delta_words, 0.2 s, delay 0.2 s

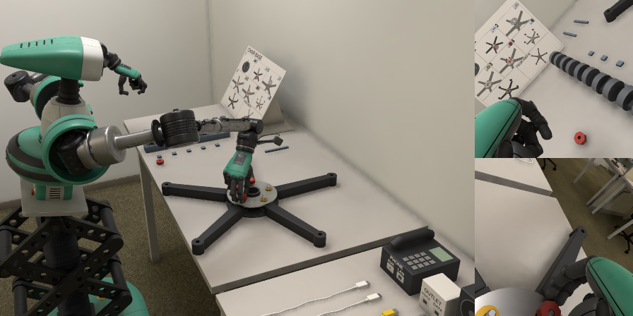R -9 891 1456, 0 100 0, -44 0 -90, 35, tips 15 22 124, 24 72 125, 6 71 125, -10 40 63, -21 39 56. L -446 772 2059, 1 100 1, -99 1 -12, 21, tips 17 -22 107, 17 -72 108, 7 -44 75, -9 -40 66, -22 -39 60. Base. Camera 954, -1 46 89, 100 3 0

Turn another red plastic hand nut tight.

R right 1 up 8 ccw 38 open 1t500500500i500500500m500501500r500500502l501501503 L right 0t499499500i500501500m499500500r500501500l500500499 B500500500
